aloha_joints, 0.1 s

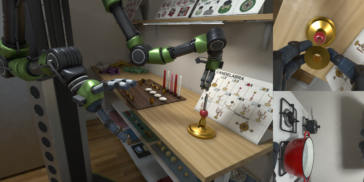R joints 10 -36 141 -1 -63 0, 437 -286 342, 97 -18 -14, 14 -2 99, 126, tips 0 -75 146, 12 74 147, -12 74 147. L joints -2 25 86 -38 -104 -117, 599 265 255, -12 -4 -99, 25 97 -7, 20, tips 0 19 146, 12 -18 146, -12 -18 147. Torso joints 816. Base. Camera 612 -606 535, -38 85 -36, 91 41 0
[-0.029, 0.437, 1.501, -0.656, -1.813, -2.043, 0.15, 0.000, 0.019, 0.146, 0.012, -0.018, 0.146, -0.012, -0.018, 0.147, 0.175, -0.633, 2.461, -0.009, -1.093, 0.008, 1.00, 0.000, -0.075, 0.146, 0.012, 0.074, 0.147, -0.012, 0.074, 0.147, 0.816, 0.000, 0.000, 0.000]

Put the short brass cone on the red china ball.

[-0.045, 0.462, 1.426, -0.636, -1.756, -2.029, 0.14, 0.000, 0.019, 0.145, 0.012, -0.018, 0.146, -0.012, -0.016, 0.146, 0.175, -0.636, 2.462, -0.009, -1.091, 0.008, 1.00, 0.000, -0.075, 0.146, 0.012, 0.074, 0.147, -0.012, 0.074, 0.147, 0.816, 0.000, 0.000, 0.000]
